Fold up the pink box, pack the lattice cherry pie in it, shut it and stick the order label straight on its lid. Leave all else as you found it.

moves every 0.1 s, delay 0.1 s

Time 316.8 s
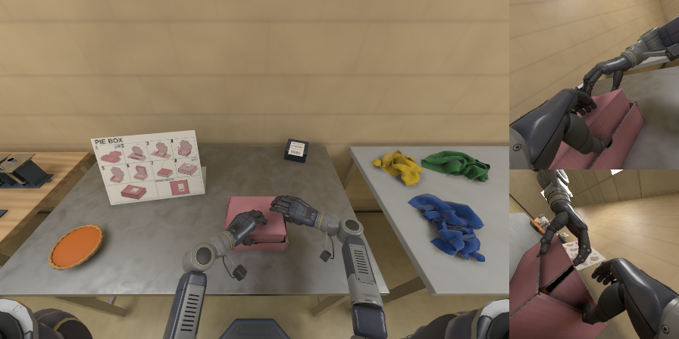C545 R521653347440566546433428516055t516514621i521584625m504584625r488585622l473587609e559636247 L500653328542586529451548427061t514490624i521415625m503414625r488415621l473413609e459631221 E500545

R518478500t507485500e511498503 L499503487501501500500t498497500i499502501m501505500
R526474503t502491499e517496507 L498509493496505500500t501501500
R531476506t494506502 L497514499493507499500t503503500i500502500
R531478507t492511503 L496516503493507498500t503504500i501500500
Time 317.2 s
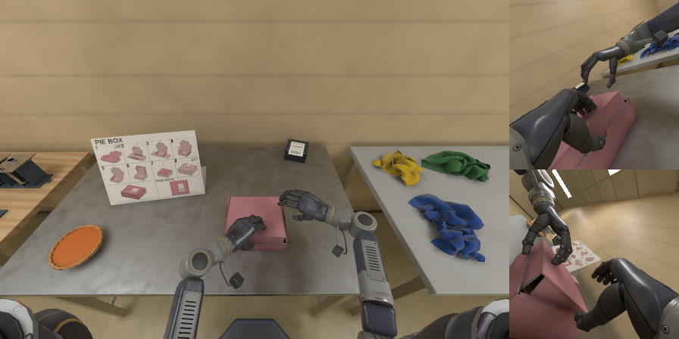C545 R529644348440566546433427517071t523498621i521584625m504584625r488585622l473587609e563636249 L499656325543586526448547429057t512488624i520416626m504416626r488415621l473413609e461630217 E500545

R527481509499502500500 L496516503495505498500
R516487514498509501500 L497516501497502499500i500499500
R506493517497515501500t499501500 L497509500499501501500
R502495518496517501500 L492487502499503503500m500501500
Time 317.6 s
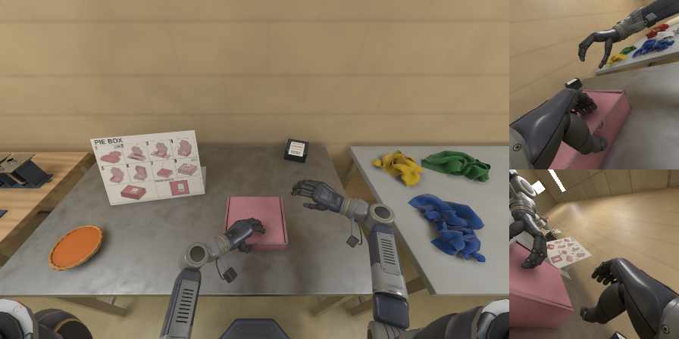C545 R540637354445567550437427527060t515509624i521584625m504584625r488585622l473587609e568634252 L498662325546587518444544429060t514491624i521416626m505416625r488415621l473413609e457633223 E500545

R501496519496518501500 L485470507498505506500
R501496519496519501500 L476467515498508510500m500499500
R501495519496518501500 L469472520498511512500t500499500m500498500
R502495519497518501500 L467474521498512513500
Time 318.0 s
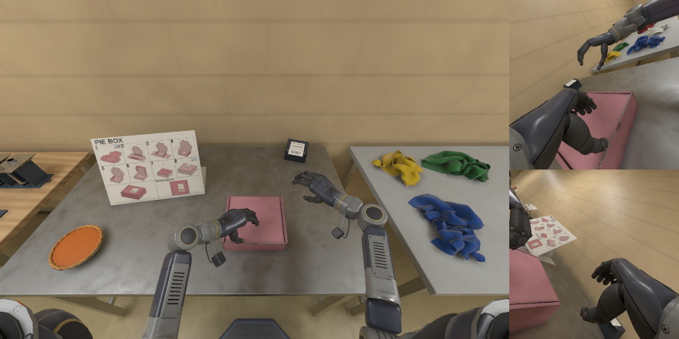C545 R541635364459570559449429548060t515509624i521584625m504584625r488585622l473587609e564635250 L488650331535593510431533436060t515491624i521416626m504417625r488415621l473413609e445637239 E500545

R501496519497518501500 L467475521498512513500m500498500
R502496519496518501500 L467475520498512513500
R502495519496518501500 L467475520498512513500
R502495519496518501500 L468475521498511514500e464476553
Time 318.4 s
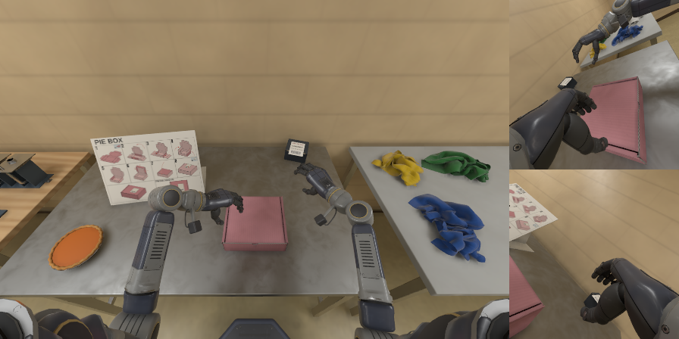C545 R543634372473573563463432563060t515509624i521584625m504584625r488585622l473587609e563636250 L475641339519598503417518447060t515491624i521416626m504415625r488415621l473413609e432635258 E500545

R502495519496518501500 L468475521498511514500
R502495519497518501500 L467475521498512513500
R502495520497518500500 L472478518499511511500
R502495520496518500500 L485488509500506506500
